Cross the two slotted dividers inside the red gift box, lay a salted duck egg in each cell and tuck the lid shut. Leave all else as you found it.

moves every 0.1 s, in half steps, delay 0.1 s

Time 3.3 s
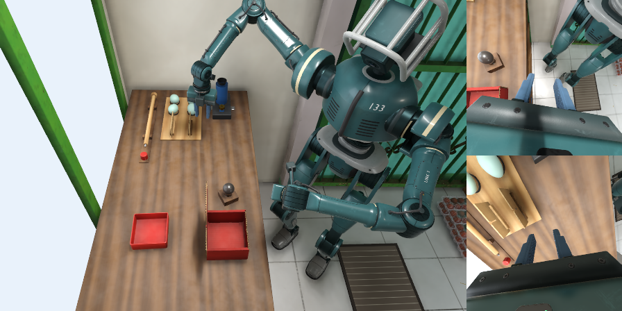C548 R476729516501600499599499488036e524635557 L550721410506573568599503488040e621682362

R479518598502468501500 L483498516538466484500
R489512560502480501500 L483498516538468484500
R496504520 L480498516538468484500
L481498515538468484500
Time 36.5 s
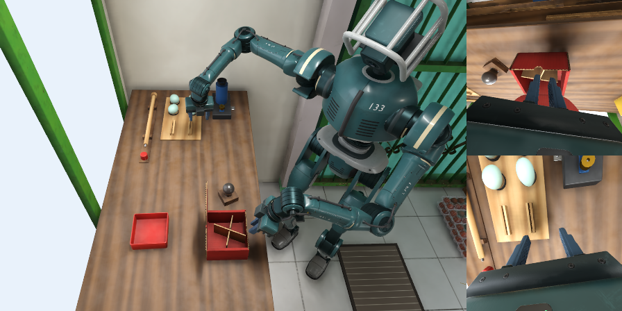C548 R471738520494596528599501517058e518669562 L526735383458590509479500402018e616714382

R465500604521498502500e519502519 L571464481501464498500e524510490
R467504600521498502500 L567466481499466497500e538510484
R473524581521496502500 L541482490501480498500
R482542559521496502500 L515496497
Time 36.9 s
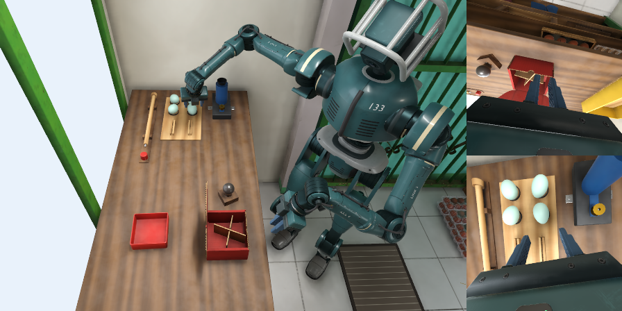C548 R464741544491589544598500519058e523669566 L541727380458591498504500400018e627718378

R489532528512498502500 L500502500
R496510507
R500500500
hold
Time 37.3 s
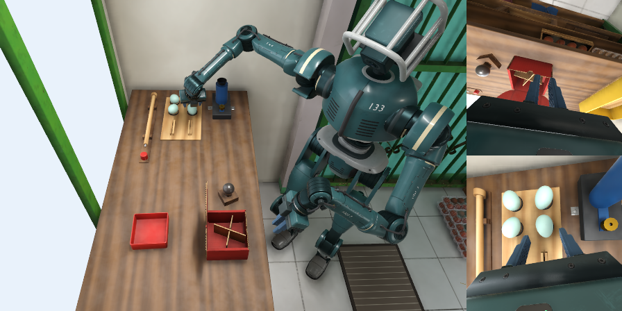C548 R462745548490587549598500520058e521669565 L541727380458591498504500400018e627718378

hold
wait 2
R498516508
R497532519
R496536520502498501500
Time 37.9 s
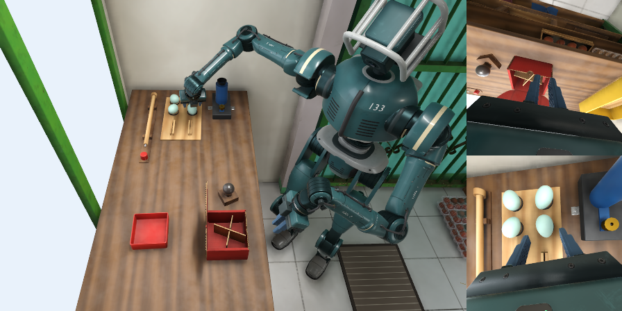C548 R462747549490587549598500520058e521669565 L541727380458591498504500400018e627718378

R497534519
R495530518
R496528516
R497524514
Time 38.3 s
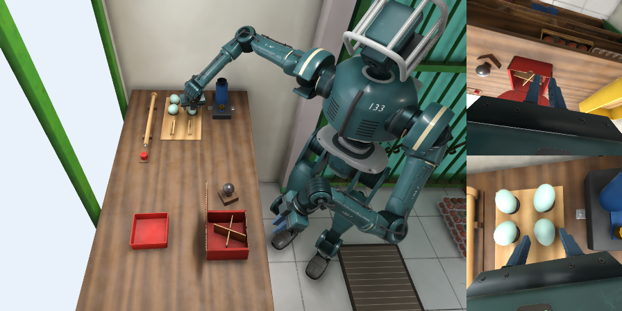C548 R461754554489586550598500521058e520670564 L541727380458591498504500400018e627718378

R498520512
R501512507
hold
R500500500
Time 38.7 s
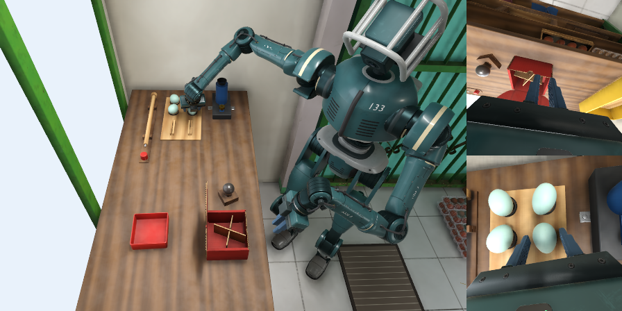C548 R461758556489586550598500521058e519670563 L541727380458591498504500400018e627718378

R500500500500500500483
hold
hold
hold
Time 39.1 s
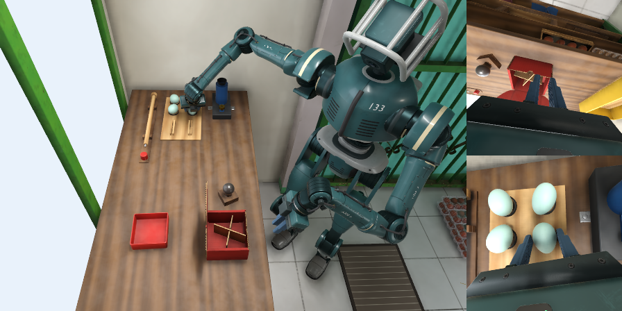C548 R461758556489586550598500521044e519670563 L541727380458591498504500400018e627718378

hold
hold
R499478497497502501500
R502454492497504501500
R506436480496510503500
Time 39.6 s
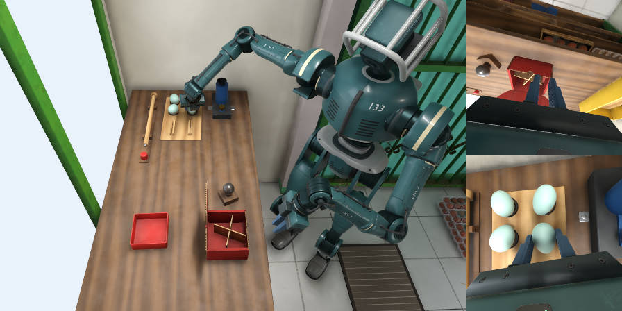C548 R461755555490587549598501520043e520670564 L541727380458591498504500400018e627718378

R509428466493518505500
R513428450491524509500
R520434438491526509500
R527454424489526508500
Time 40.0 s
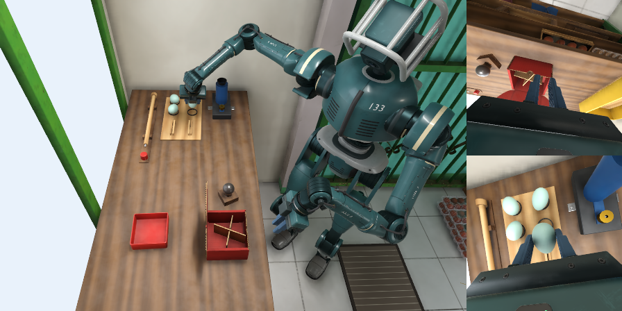C548 R463739546492589545600506505043e523668567 L541727380458591498504500400018e627718378

R532476411489526508500
R535492401489528508500
R537498397488528510500
R540500396488526510500
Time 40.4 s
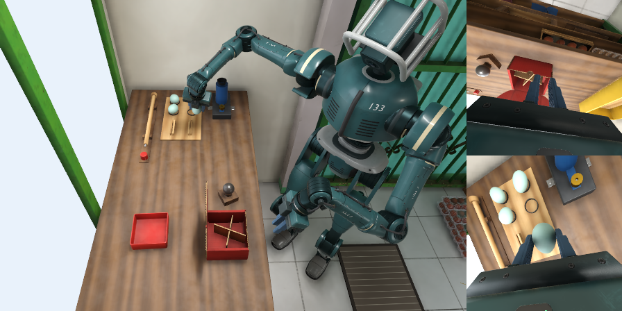C548 R471734526495592539598512484043e520669564 L541727380458591498504500400018e627718378

R540500396489526508500
R540500396487528507500
R538500395486528509500e464504453
R538498395488528510500e463502446
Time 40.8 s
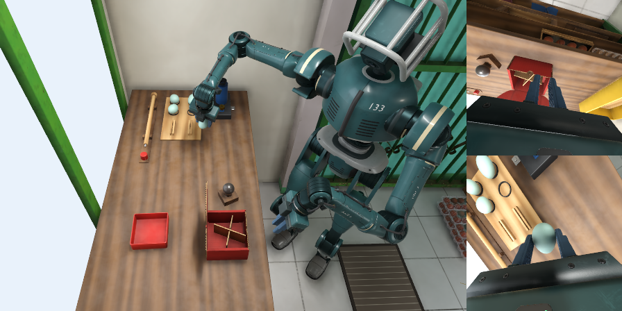C548 R480734501496595531591517461043e511671553 L541727380458591498504500400018e627717378

R538498395488526510500e465502443
R537500397489526508500
R540500396489528508500
R540500396488528510500
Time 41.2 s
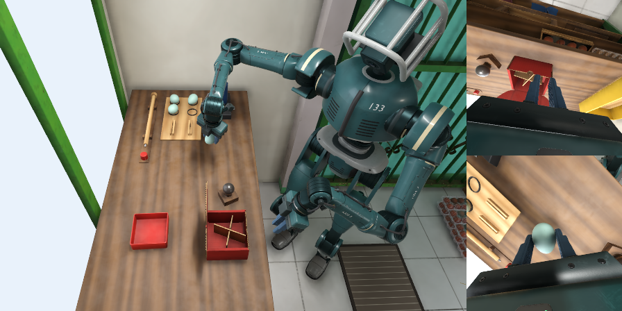C548 R488734481495597525581518444043e505671542 L541727380458591498504500400018e627718378

R537498397486526509500
R537498397486526509500
R537498397488528510500e483502418
R533500395488528510500
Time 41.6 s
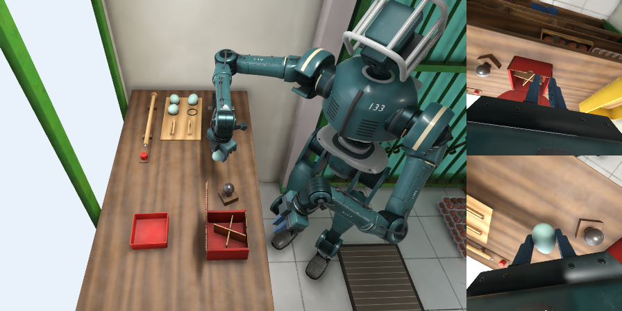C548 R496734458492598517566518427043e499674526 L541727380458591498504500400018e627718378

R529500395488526510500
R524500395486526509500
R520502395486526509500
R515502392488528510500
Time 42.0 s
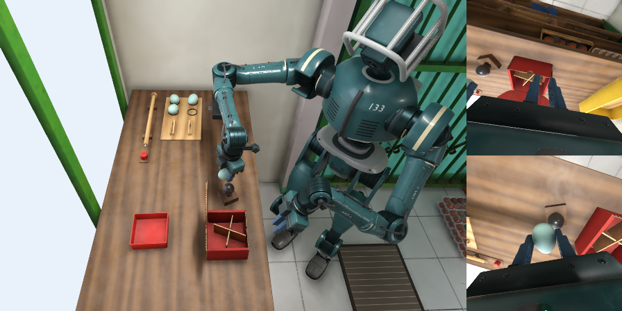C548 R502734435488599510549515414043e498675506 L541727380458591498504500400018e627718378

R510502392488528510500
R506504392488526510500e525502407
R502506394488524510500e531498408
R498506393488526510500
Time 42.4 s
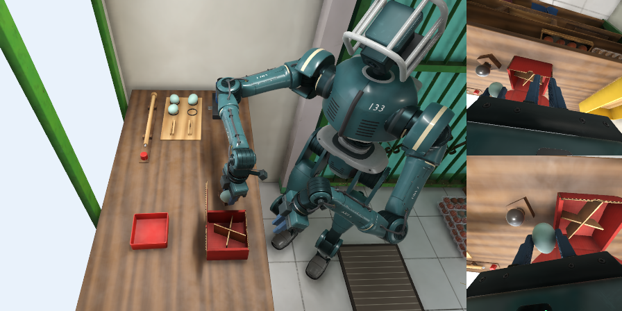C548 R504735411483598505529510405043e502677485 L541727380458591498504500400018e627718378

R498506390486526509500
R497504392485526510500
R496504401487524511500
R496502439492514507500
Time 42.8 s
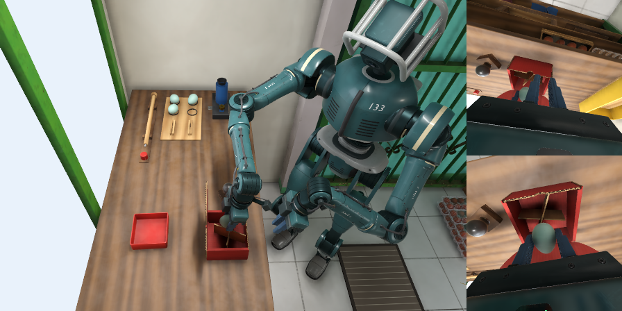C548 R504736387478597500508502400043e513678464 L541727380458591498504500400018e627718378

hold
hold
hold
hold
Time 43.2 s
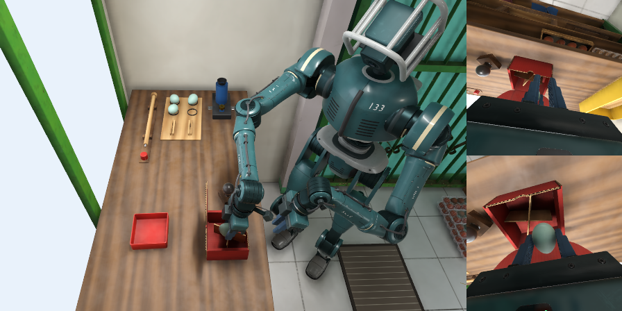C548 R504736382476597499504500400043e518678457 L541727380458591498504500400018e627718378

R469504499500500496500
R443512501499500493500
R455526503498500495500
R481538501
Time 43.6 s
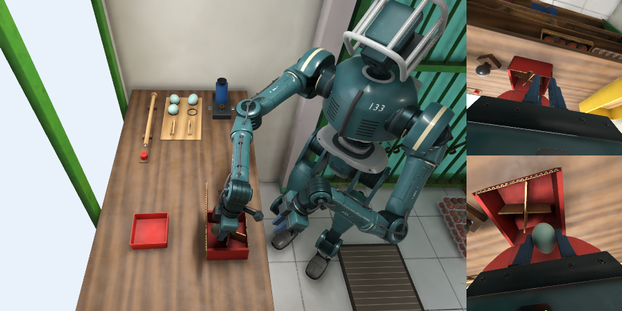C548 R496738382479598499504499400043e519679457 L541727380458591498504500400018e627718378

R496540500
R498540499
R498538499
R500536500
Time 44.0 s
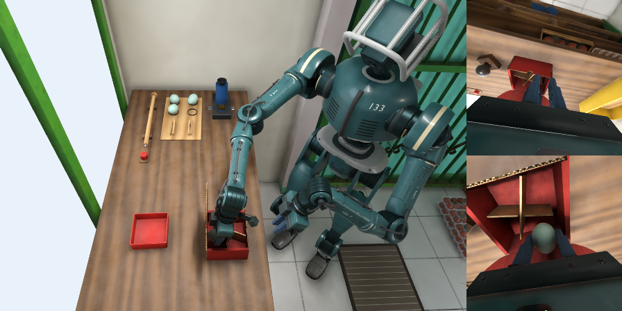C548 R495748382479598498504499400043e521684456 L541727380458591498504500400018e627718378

R502532501
R500532500
R500532500
R500528500
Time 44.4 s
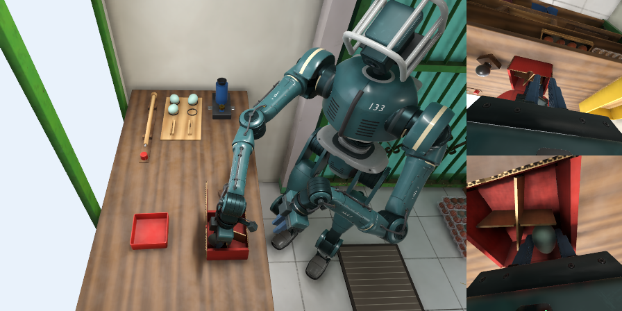C548 R495755382479598498504499400043e522687455 L541727380458591498504500400018e627718378

R500518500
R500508500
hold
R500500500500500500504
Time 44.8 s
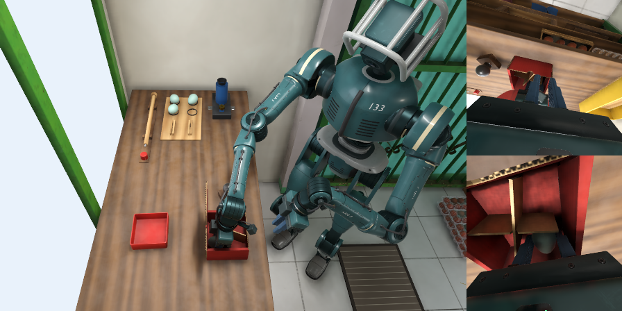C548 R495758382479598498504499400043e524689455 L541727380458591498504500400018e627718378

R500500500
hold
hold
hold
hold
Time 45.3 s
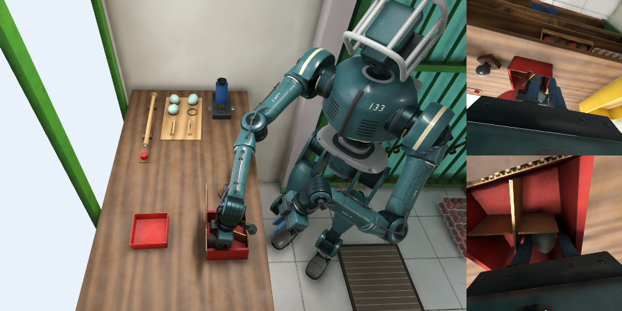C548 R495758382479598498504499400047e524689454 L541727380458591498504500400018e627718378

R501480498e493484501
R504458497e485472508
R509438500
R517430502501500498500
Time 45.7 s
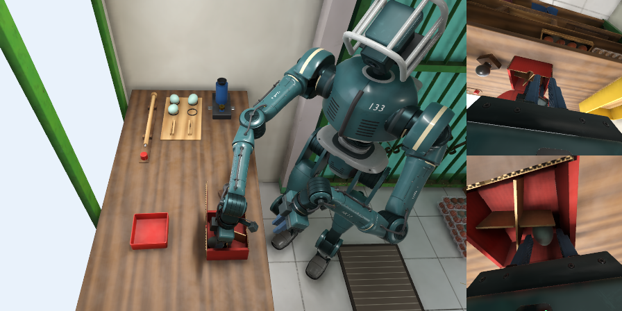C548 R496752382479598498504499400047e522686455 L541727380458591498504500400018e627718378

R519426510501498498500
R520432522504496497500 L496502500
R515452549506492497500 L474512506499510497500
R513474577508488493511e448486567 L450522512498522495500
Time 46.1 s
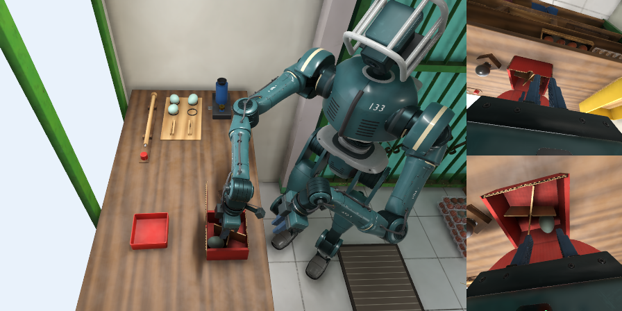C548 R501736387480598499508501400047e514679463 L538728380459591500501500400018e625717378

R507488601511486492500e445492586 L440526515498526495500
R507496610512484490500e450494593 L439528517500526496500
R508500613512482490500 L440528515500526496500
R503500613514482491500 L440526515497526496500
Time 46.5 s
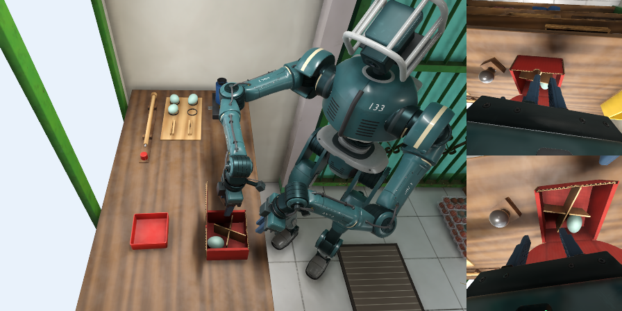C548 R502734408485599504518507402058e505677478 L527734383463593506484500401018e617713380

R497500612515482490500 L440526515497526496500
R490502612515482490500 L443526513499524497500
R482504610514482491500 L464516508499516497500
R473504606514484491500
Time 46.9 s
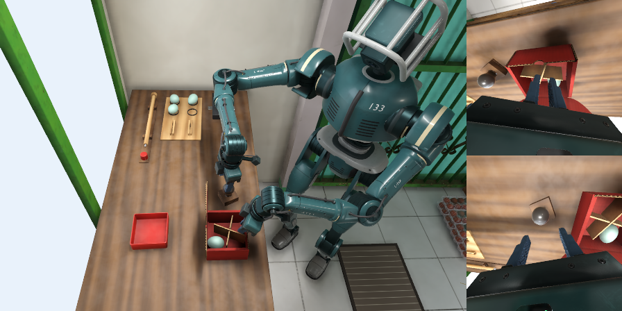C548 R500734435490599512534515407058e498677503 L514740386469594512465500406018e604705386

R465502604514484491500e498490580
R459504603514482491500e502488581
R451506601512482490500e507492576
R444506600512482490500e511492574
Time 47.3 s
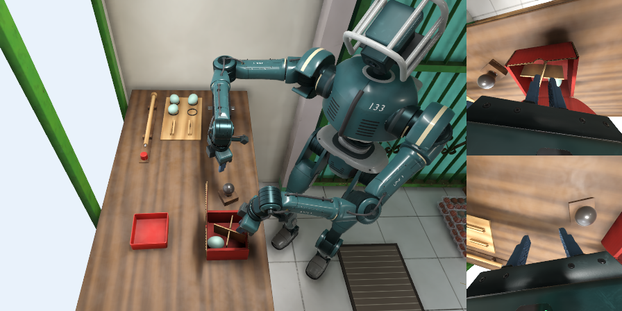C548 R491735457494598520547521414058e499675521 L514740386469594512465500406018e604705387

R443506599513482493500e513490566
R444506597513484493500
R444506597513484493500
R443506599514482491500
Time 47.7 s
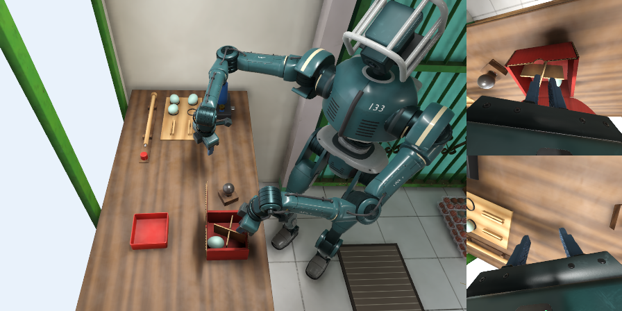C548 R480736476497596527558524422058e501673531 L514740386469594512465500406018e604705386

R443504599514482491500
R443504599513482493500
R444504597513482493500
R441506598513482493500
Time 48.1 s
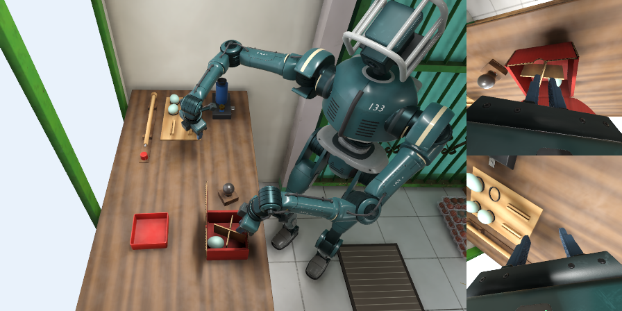C548 R467737498498593536569527433058e504673541 L514740386468594512465500406018e604705386

R441506598513482493500
R443504599513482493500
R444504597511482492500
R442504596511482492500e502496505
